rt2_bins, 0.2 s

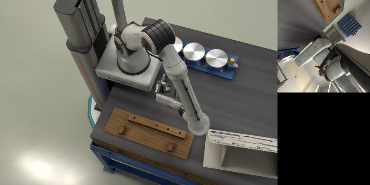R 262 -67 408, -37 93 5, -87 -32 -38, 3, tips 21 46 176, 23 76 178, 9 64 89, -14 61 79, -31 60 72. Base. Camera 505 -752 1748, -23 38 -90, 93 36 -9

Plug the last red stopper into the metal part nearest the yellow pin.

0 126 146 132 149 120 145 255 128 128 128 128 128 128 128 128 128 128 128 128 128 128 128 128 128 128
